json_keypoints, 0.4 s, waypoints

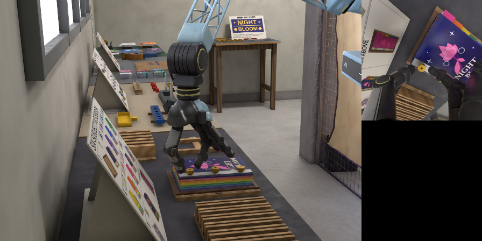R 671 403 92, 0 0 -100, -74 -67 0, 32, tips 0 -28 176, 30 123 158, 0 27 178, -30 119 162. Camera 561 1594 526, 11 -96 -26, -99 -10 -2
{"arm": {"points": [671.3, 402.7, 212.0, 690.0, 420.2, 91.9, 651.6, 385.5, 92.0], "thumb": [0.0, -28.5, 176.0], "index": [30.3, 123.2, 158.4], "middle": [0.0, 26.6, 177.9], "ring": [-30.3, 118.8, 162.1]}}

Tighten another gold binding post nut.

{"arm": {"points": [671.3, 402.7, 210.4, 688.4, 422.1, 90.3, 652.8, 383.7, 90.4], "thumb": [0.0, -28.9, 175.4], "index": [30.3, 124.7, 157.0], "middle": [0.0, 26.7, 177.9], "ring": [-30.3, 124.3, 156.5]}}
